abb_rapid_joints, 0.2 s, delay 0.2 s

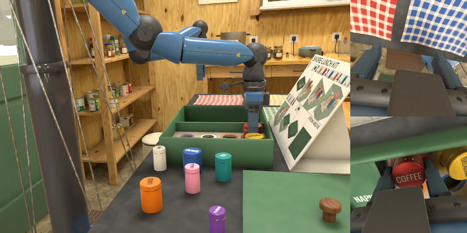R joints -17 35 48 0 -83 17, 604 -59 64, 0 0 -100, -1 -100 0, 55. L joints 39 9 104 0 -113 -39, 388 468 156, 0 0 -100, 0 -100 0, 94. Torso joints 778. Base. Camera 550 -953 357, -20 94 -27, 98 19 -5
T_ROB_R: MoveAbsJ [-16.7,34.7,47.8,-0.1,-82.7,17.0], vmax, fine, tool0;
T_ROB_R: g_MoveTo 55.2;
T_ROB_L: MoveAbsJ [39.4,8.6,104.5,0.0,-113.1,-39.4], vmax, fine, tool0;
T_ROB_L: g_MoveTo 94.0;
Set_torso [778.3];
Set_base [0.0,0.0,0.0];

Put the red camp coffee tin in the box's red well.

T_ROB_R: MoveAbsJ [-16.7,34.9,47.0,-0.1,-82.0,17.1], vmax, fine, tool0;
T_ROB_R: g_MoveTo 70.2;
